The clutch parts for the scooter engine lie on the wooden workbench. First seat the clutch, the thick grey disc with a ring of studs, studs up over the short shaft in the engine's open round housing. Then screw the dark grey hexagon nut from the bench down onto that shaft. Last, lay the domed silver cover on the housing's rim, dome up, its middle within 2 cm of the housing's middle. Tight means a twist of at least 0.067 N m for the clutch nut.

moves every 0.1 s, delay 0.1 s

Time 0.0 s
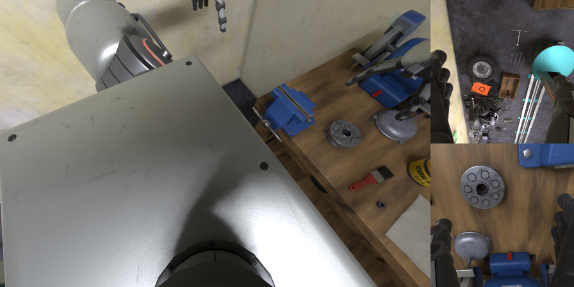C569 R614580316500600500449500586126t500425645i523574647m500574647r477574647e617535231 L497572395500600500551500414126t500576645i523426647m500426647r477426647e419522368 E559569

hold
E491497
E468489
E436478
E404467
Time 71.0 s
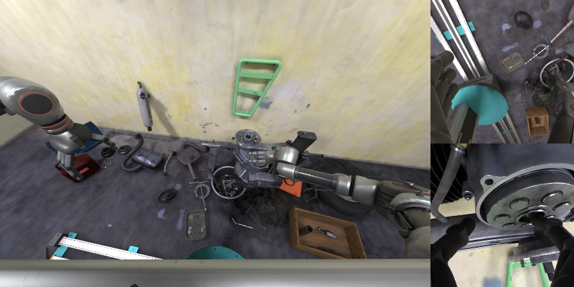C548 R577680379489583555401490496068t500457643i523602629m500543645r477603629e629600283 L395603322500600500554500584116t500567645i523434646m500434647r477434647e344547257 E500549

R497490509496474497500
R496497509494462498500m500500499e500459532
R498500509494462497500e493458536
R499500508494465496500e485467534
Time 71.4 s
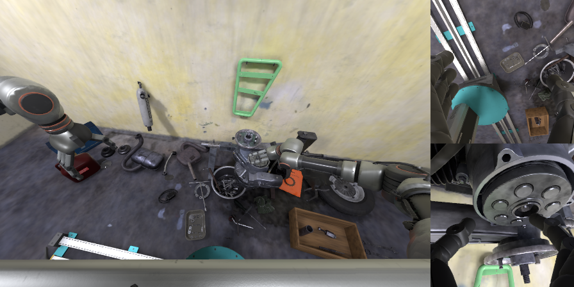C548 R576678382473586543410492458068t500456643i523602629m500542646r477603629e631590290 L395603322500600500554500584116t500567645i523434646m500434647r477434647e344547257 E500549

R498501507494467496500m500501499
R497508504495478499500
R497517501
R500514498500509501500
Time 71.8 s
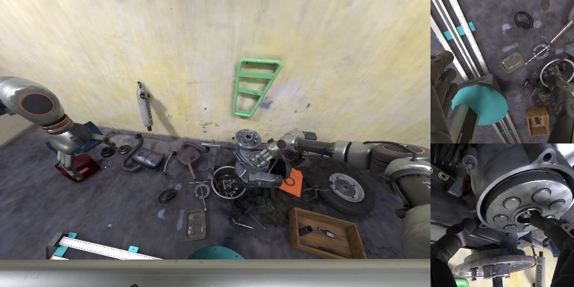C548 R575680384462589524432491427069t500456643i523602629m500543644r477603629e623582302 L395603322500600500554500584116t500567645i523434646m500434647r477434647e344547257 E500549

R503512494502521501500
R503512493504526502500
R501512492504527502500m500497503
R500511491505526501500
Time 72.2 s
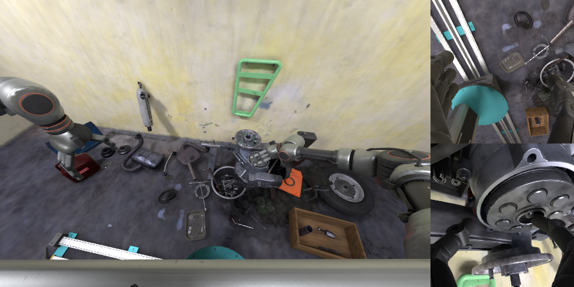C548 R576681383467587537414489450070t500456643i523602629m500544642r477603629e627583298 L395603323500600500554500584116t500567645i523434646m500434647r477434647e344547257 E500549

R501511492506526499500
R502511492506527498500m500499504
R502510492506526498500m500500504
R502501495504518498500
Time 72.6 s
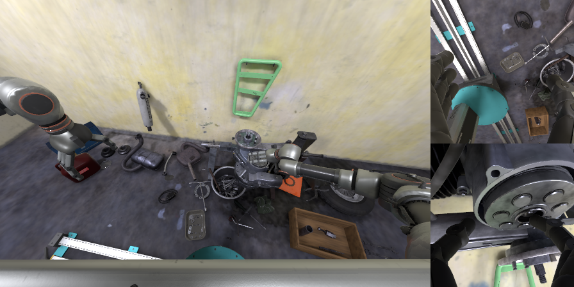C548 R577681381483583553402488487068t500457643i523602629m500542643r477603629e630595287 L395603323500600500554500584116t500567645i523434646m500434647r477434647e344547257 E500549

R500491499502505497500
R498490505498487497500
R496493508495471497500
R497498509493464497500m500500499
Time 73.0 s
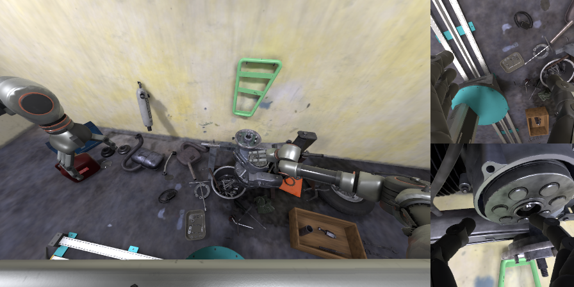C548 R577678380485583554401490488068t500457643i523602629m500542646r477603629e631596284 L395603322500600500554500584116t500567645i523434646m500434647r477434647e344547257 E500549

R498500508493464497500m500501498
R499500508494466496500
R498499507494469496500m500501499
R496499504495479498500
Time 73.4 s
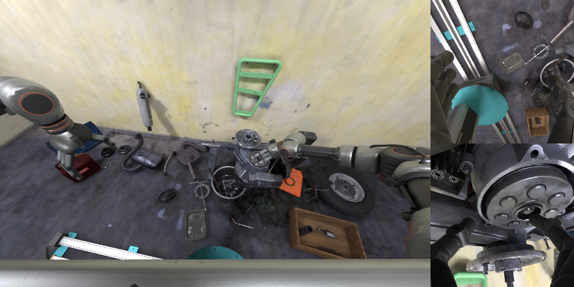C548 R576678384465589530424491436068t500456643i523602629m500542645r477603629e627581299 L395603322500600500554500584116t500567645i523434646m500434647r477434647e344547257 E500549

hold
hold
R500500499500500499500
hold
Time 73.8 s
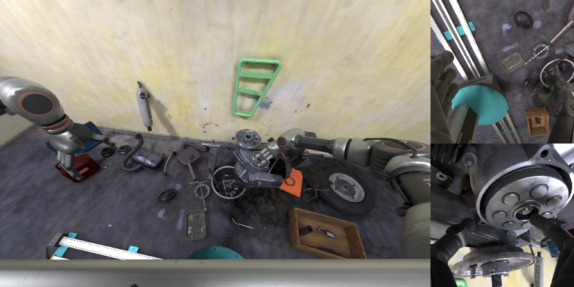C548 R575678384462590522432490427068t500456643i523602629m500542645r477603629e623580303 L395603322500600500554500584116t500567645i523434646m500434647r477434647e344547257 E500549

hold
R500511500498500501500
R500520500498502501500
R501515499501511502500
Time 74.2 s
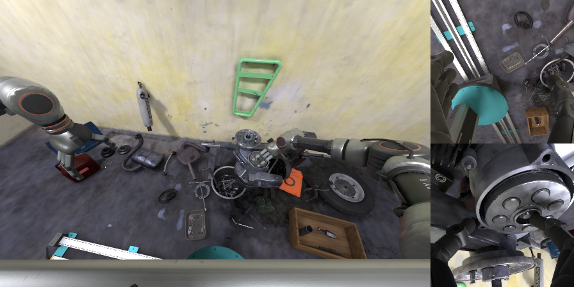C548 R575680384462590521432488427069t500456643i523602629m500543644r477603629e622581304 L395603322500600500554500584116t500567645i523434646m500434647r477434647e344547257 E500549

R502512495503521502500e511499491
R501511494505526502500m500497502
R499511493506527502500m500496502
R499510493506527501500m500495502
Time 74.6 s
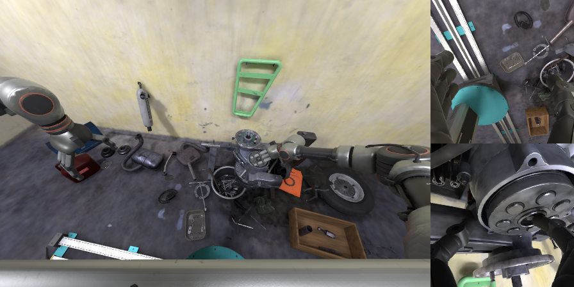C548 R576682383466587536414487451071t500456643i523602629m500545643r477603629e626581300 L395603322500600500554500584116t500567645i523434646m500434647r477434647e344547257 E500549

R500510494507527500500
R501510495507528499500m500497503
R501507495507527498500
R501497498505517497500
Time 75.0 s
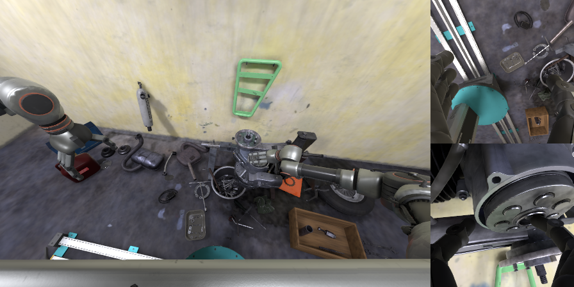C548 R577682380478583552403485482069t500456643i523602629m500543643r477603629e631594287 L395603323500600500554500584116t500567645i523434646m500434647r477434647e344547257 E500549

R500488502502505497500m500497503
R499488506498488497500
R497492508495474497500
R497499508493468498500m500501499
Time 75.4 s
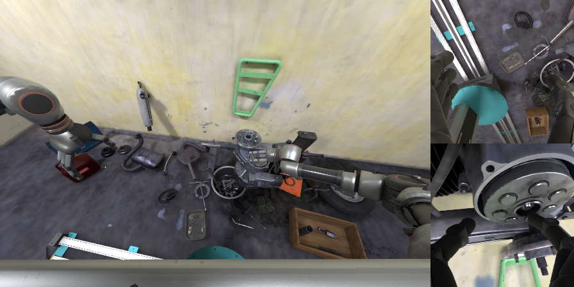C548 R577678380481583552402488482066t500457643i523602629m500540646r477603629e631595285 L395603322500600500554500584116t500567645i523434646m500434647r477434647e344547257 E500549

R497500508493468497500m500502498
R499499508493469496500
R499500507493470495500
R497504505494474496500
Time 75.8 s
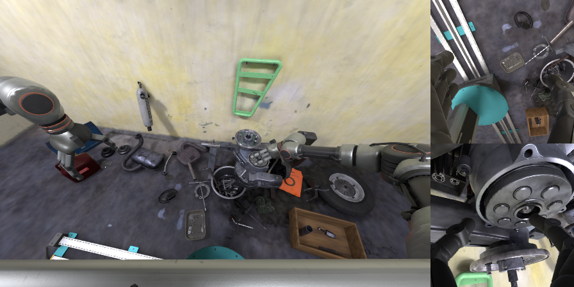C548 R576678383465588531421489440068t500456643i523602629m500542644r477603629e627579299 L395603322500600500554500584116t500567645i523434646m500434647r477434647e344547257 E500549

R496514502495485499500
R498519500497499501500
R502514496501514502500
R503513493504523502500m500499502
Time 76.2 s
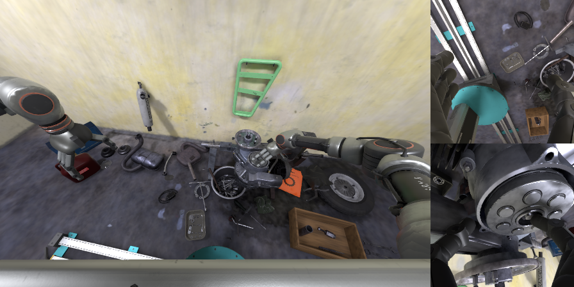C548 R575681385461589522430486431070t500456643i523602629m500544642r477603629e620581306 L395603323500600500554500584116t500567645i523434646m500434647r477434647e345547258 E500549

R503513492505526502500m500498503e519509480
R501512492506526502500e518526472
R500512491507526501500m500497504e514539465
R500512492507526500500
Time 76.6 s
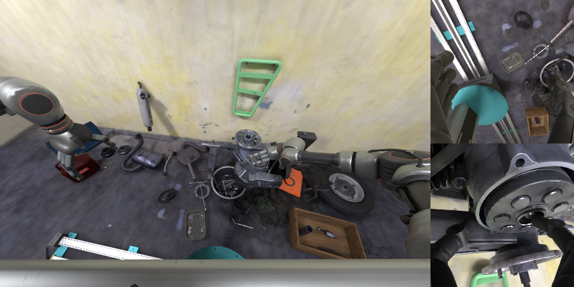C548 R576681383467585541409484461069t500457643i523602629m500543642r477603629e628583298 L395603323500600500554500584116t500567645i523434646m500434647r477434647e344547257 E500549

R501512492508527498500m500499504
R502507494507525497500m500499504
R501496498504515497500
R499487502501501497500
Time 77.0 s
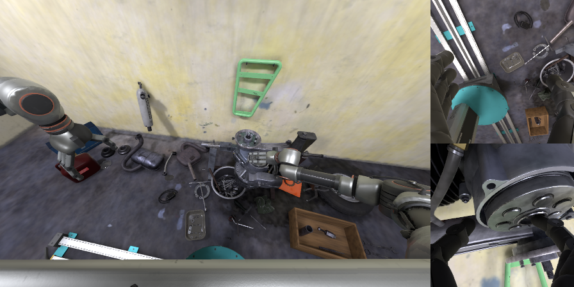C548 R577682379484581557401485494070t500457643i523602629m500544644r477603629e631598283 L395603323500600500554500584116t500567645i523434646m500434647r477434647e344547257 E500549

R498489507498486497500m500497502
R496494508495475498500m500499500
R497498507493470498500m500501498
R498500507492470497500
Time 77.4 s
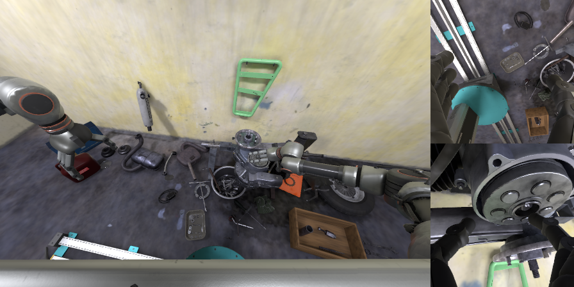C548 R576678381473584548406487470067t500456643i523602629m500541647r477603629e632591288 L395603322500600500554500584116t500567645i523434646m500434647r477434647e344547257 E500549

R499500508493470495500
R498499507493470495500m500501499
R496503505493473496500
R496513502495484498500
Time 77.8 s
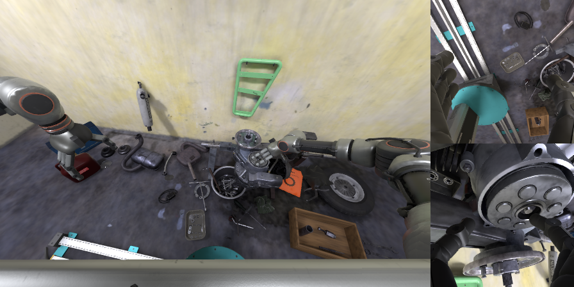C548 R575679384462589525427487433068t500456643i523602629m500542645r477603629e624578303 L395603322500600500554500584116t500567645i523434646m500434647r477434647e344547257 E500549

R498519499499498500500
R502514496502513501500
R503513493504523502500
R503513492505525502500m500498503
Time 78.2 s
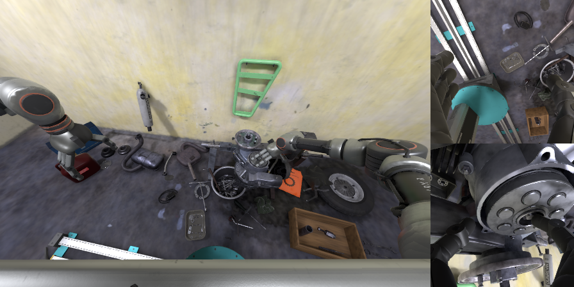C548 R575682385462589526424486437071t500456643i523602629m500545642r477603629e621581305 L395603323500600500554500584116t500567645i523434646m500434647r477434647e344547258 E500549

R501512492505524502500
R499512491506525501500m500496504
R500512492507526500500m500497504
R502512492508527499500
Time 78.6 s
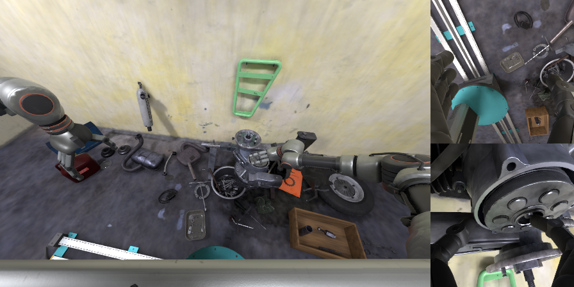C548 R576682382470584545407484468067t500457643i523602629m500541642r477603629e629584296 L395603323500600500554500584116t500567645i523434646m500434647r477434647e344547257 E500549

R502510494508526498500m500500504
R501498497505517497500
R500488501502505497500m500498504
R498488506498489497500m500497502
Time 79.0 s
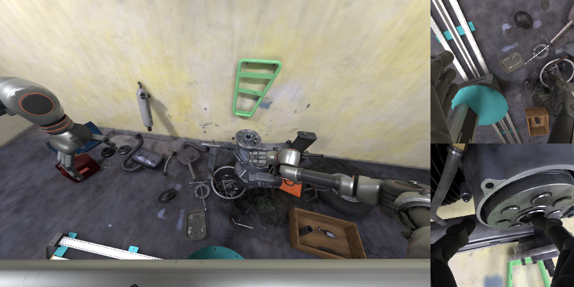C548 R577681379485581557401485495068t500457643i523602629m500543646r477603629e631598283 L395603322500600500554500584116t500567645i523434646m500434647r477434647e344547257 E500549

R496493508495477497500
R496498507493472498500m500500498
R499498507491472497500m500501498e489460536
R500494507487475493500e481468536
